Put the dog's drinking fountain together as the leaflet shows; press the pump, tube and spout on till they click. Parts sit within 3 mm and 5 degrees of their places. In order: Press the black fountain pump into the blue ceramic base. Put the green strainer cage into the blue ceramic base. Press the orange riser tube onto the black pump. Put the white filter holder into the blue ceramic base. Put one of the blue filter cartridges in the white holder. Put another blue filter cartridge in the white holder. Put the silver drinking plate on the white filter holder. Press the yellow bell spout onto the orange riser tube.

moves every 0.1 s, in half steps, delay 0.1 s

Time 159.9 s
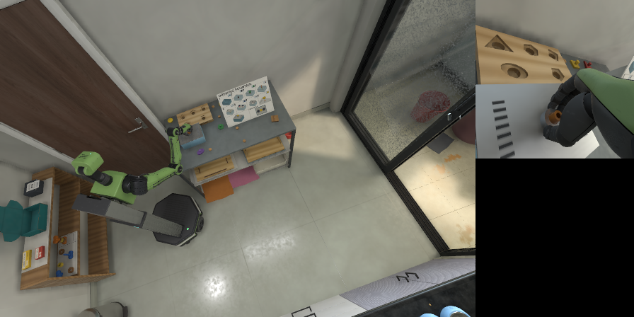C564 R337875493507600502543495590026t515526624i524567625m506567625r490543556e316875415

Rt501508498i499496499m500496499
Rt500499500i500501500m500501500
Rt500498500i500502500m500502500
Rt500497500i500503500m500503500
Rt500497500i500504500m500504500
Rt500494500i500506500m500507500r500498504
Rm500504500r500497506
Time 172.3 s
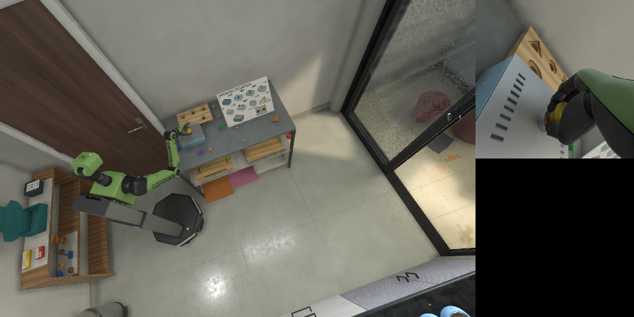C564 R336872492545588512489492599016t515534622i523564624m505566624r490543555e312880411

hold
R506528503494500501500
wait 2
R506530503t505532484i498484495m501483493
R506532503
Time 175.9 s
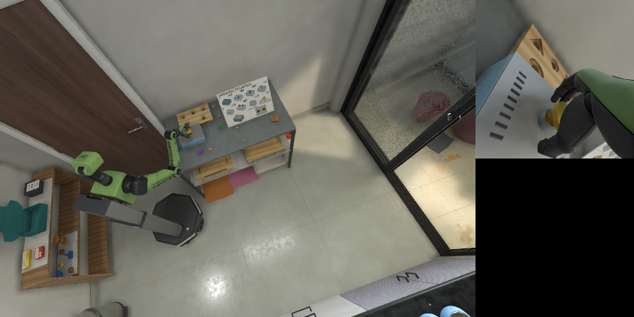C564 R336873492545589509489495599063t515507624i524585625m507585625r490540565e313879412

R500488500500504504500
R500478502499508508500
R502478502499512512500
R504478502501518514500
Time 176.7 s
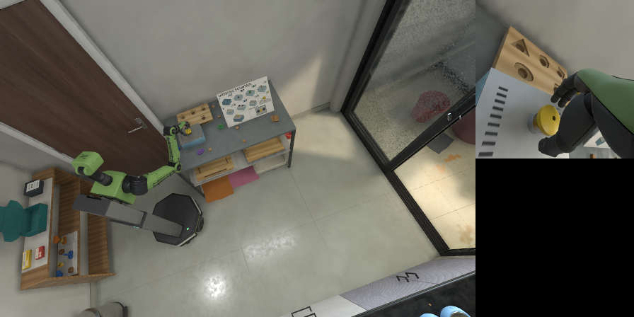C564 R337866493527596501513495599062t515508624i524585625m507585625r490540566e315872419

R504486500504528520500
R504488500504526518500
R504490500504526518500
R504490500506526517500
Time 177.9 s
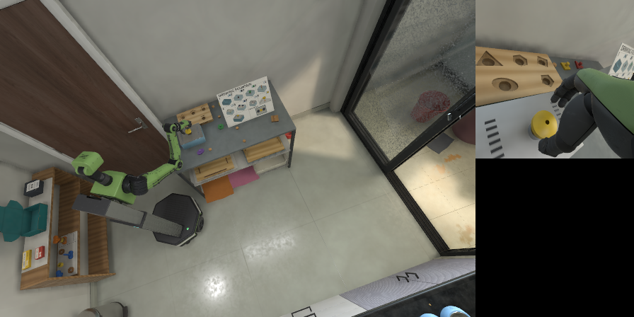C564 R337861493502600503550497587060t515509624i524584625m507584625r490540566e318868421

Ri500488500m500488500
Rt500511500i500488500m500488500
Rt500509500i500488500m500488500
Rt500509500i500490500m500489500
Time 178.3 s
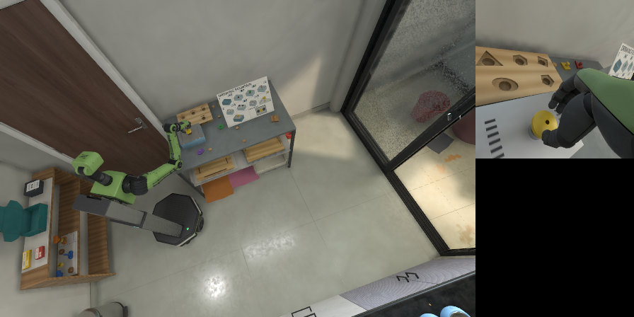C564 R337861493502600503550497587029t515524624i524567625m507568626r490540566e318868421

Rt500509500i500495500m500494500
Rt500503500i500498500m500497500
Rt500501500
Rt501506498i499495499m500496498r500500499
Rt500502500i500499500m499500500r500500501
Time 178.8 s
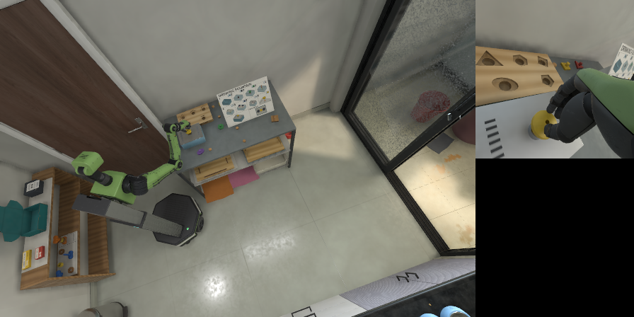C564 R337862493502600503550497587016t515531624i524562625m507561625r490540566e318868421

Rt501506498i500497499m500497499r500500499
Rt500498501i501502501m500502501r500500501
hold
Ri500502500
hold
R500508500
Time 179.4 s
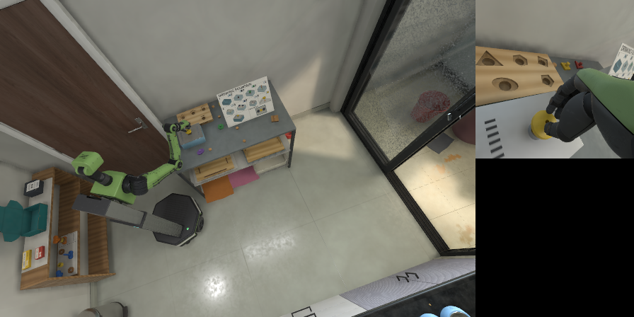C564 R337862493502600503550497587014t515532624i524561625m506561625r490540566e318868421

R500516500
R500518500
R500516500
R498518498
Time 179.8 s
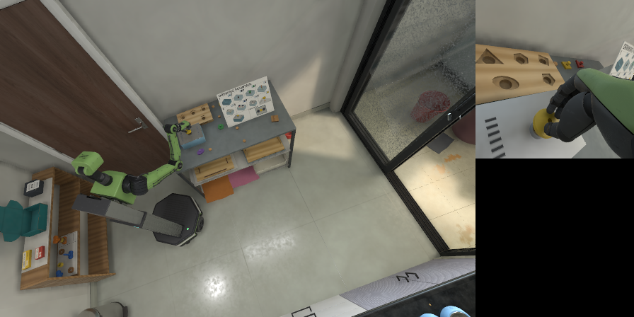C564 R337864493502600503550496587014t515532624i524561625m506561625r490540567e318869420

R498524498
R500528500
R500530500
hold
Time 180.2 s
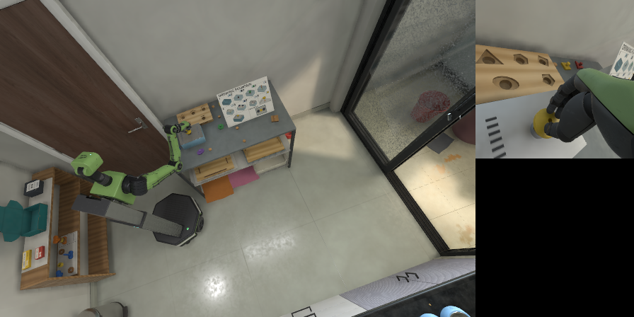C564 R337864493503600505550495587014t515532624i524561625m506561624r490540567e318870419

R502530502m500500502
Rt500501500m500501501
Rt500507498i500498499m500499500r500500498
R500528500t501513497i499495499m500496499r500500497
R502514502t502519494i499492498m500493498r500500497
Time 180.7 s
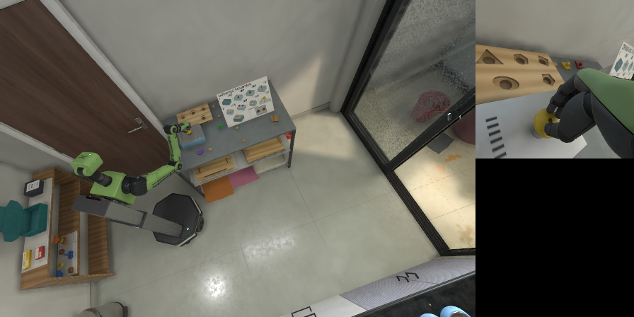C564 R337864493503600505550495587013t515533624i524562625m506562624r490540565e318870419

R502496500t502520493i498491497m500492497r500500498
R500470498502500498500t501504500i499502501m500508502
R497444490509498495500t499467507i502527505m500531506r500500502
R490434475517496490500t499447504i503543502m500544504r500500503
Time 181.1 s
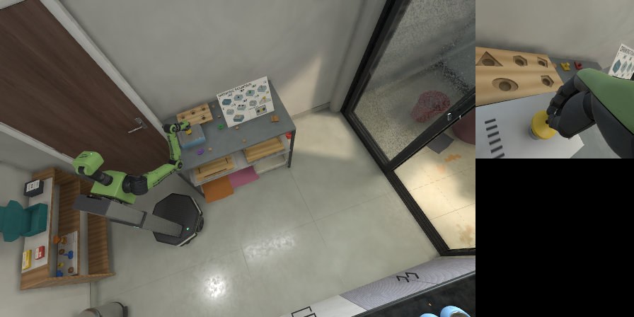C564 R337858492504600506549493587018t516535625i523568627m506569626r490540563e319868421

R485436464523496486500t500453498i500538497
R484444460528496485500m500521497
R484448460528496485500
R485450466523496486500
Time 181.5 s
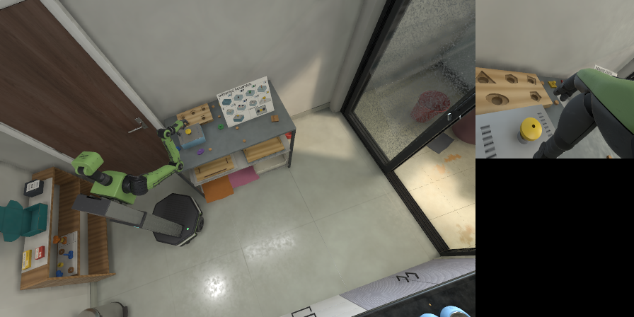C564 R334845484514595527544470585096t515489623i524605624m506605626r490540566e320871418

R487452473519496490500
R491462485513498493500
R497472494
hold
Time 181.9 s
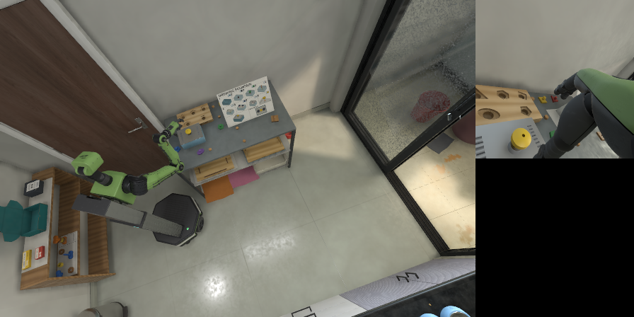C564 R333836480518591536541459582096t515488623i523606624m506606625r490540566e321870418

R500496500500500500500
hold
hold
hold
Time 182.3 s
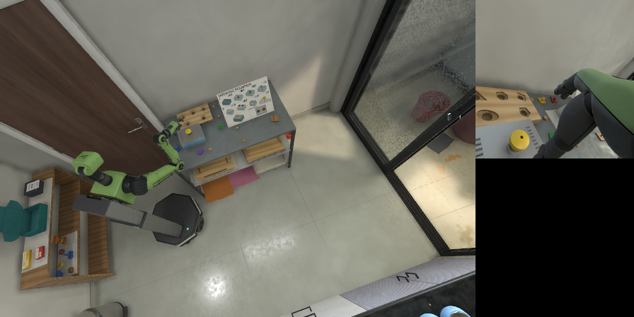C564 R333836480518591536541459582096t516488623i523606624m506606625r490540566e321870418

hold
hold
hold
hold
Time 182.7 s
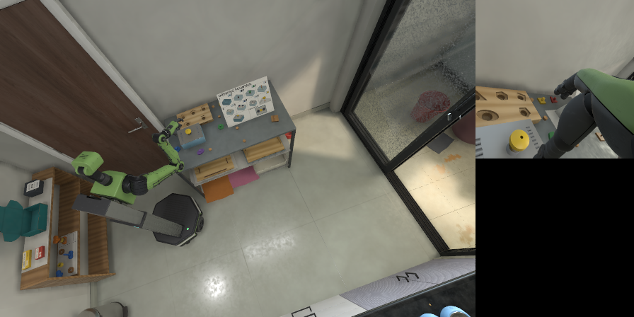C564 R333836480518591536541459582096t516488623i523606624m506606625r490540566e321870418

done
